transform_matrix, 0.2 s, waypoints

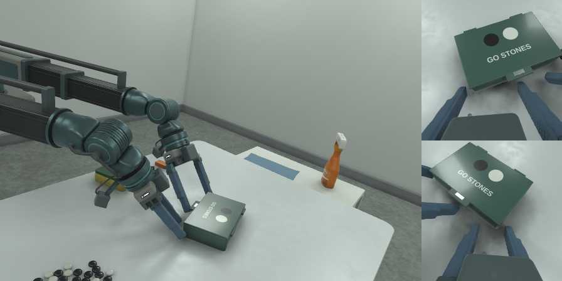R 889 238 22, 38 49 -79, 79 -61 1, 40. L 853 350 21, 61 2 -79, 3 -100 0, 80. Camera 1250 -214 449, -53 77 -36, 78 61 15
right matrix: 0.478 0.790 0.384 0.889 0.623 -0.613 0.485 0.238 0.619 0.008 -0.785 0.022; gripper: 0.040
left matrix: 0.789 0.032 0.614 0.853 0.028 -0.999 0.016 0.350 0.614 0.005 -0.789 0.021; gripper: 0.080

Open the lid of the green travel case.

right matrix: 0.471 0.795 0.381 0.891 0.622 -0.606 0.495 0.247 0.625 0.004 -0.781 0.022
left matrix: 0.786 0.032 0.617 0.862 0.039 -0.999 0.002 0.345 0.616 0.022 -0.787 0.021
